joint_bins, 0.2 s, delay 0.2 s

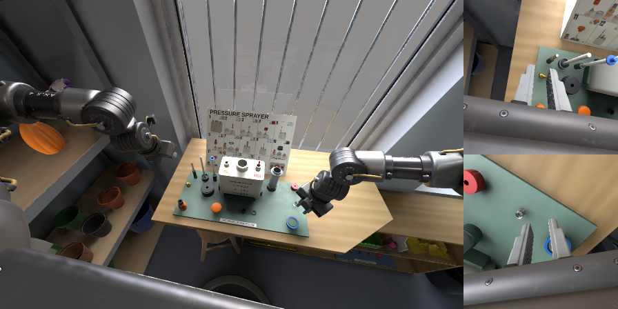R joints 86 34 -113 113 -62 -18 32, 465 -214 64, 11 7 -99, -72 -69 -12, 24. L joints 107 53 -111 133 -71 -28 -13, 503 320 235, 52 0 -85, -1 -100 0, 19. Torso joints 791. Base. Camera 129 15 687, 67 12 -73, 18 -98 0

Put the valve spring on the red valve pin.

128 129 119 142 137 92 80 55 129 127 128 128 127 129 129 43 127 128 128 128
